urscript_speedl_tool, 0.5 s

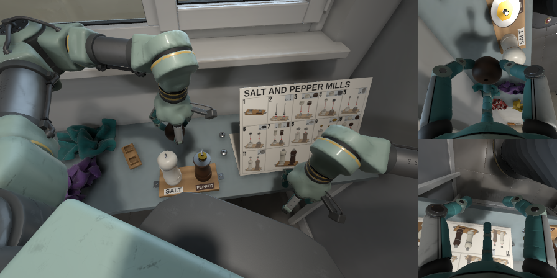R 239 523 196, 0 100 0, -97 0 22, 63, tips 0 -40 147, 34 20 147, -34 20 146. L -97 407 346, -14 98 15, 28 18 -94, 49, tips 0 32 146, 29 -17 146, -28 -16 146. Base. Head 21 52. Camera 610, 0 79 61, 100 0 0

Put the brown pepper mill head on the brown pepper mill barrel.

speedl(in_tool([0.000, -0.003, 0.001, 0.00, 0.00, 0.00]), a=5) # right
rq_move(142) # right
set_thumb([0.000, 0.000, 0.000]) # right
set_index([0.000, 0.000, 0.000]) # right
set_middle([0.000, 0.000, 0.000]) # right
speedl(in_tool([0.056, 0.077, 0.003, 0.00, -0.05, -0.19]), a=5) # left
rq_move(193) # left
set_thumb([0.000, 0.000, 0.000]) # left
set_index([0.000, 0.000, 0.000]) # left
set_middle([0.000, 0.000, 0.000]) # left
set_base([0.000, 0.000, 0.000])
set_head([0.00, 0.00])
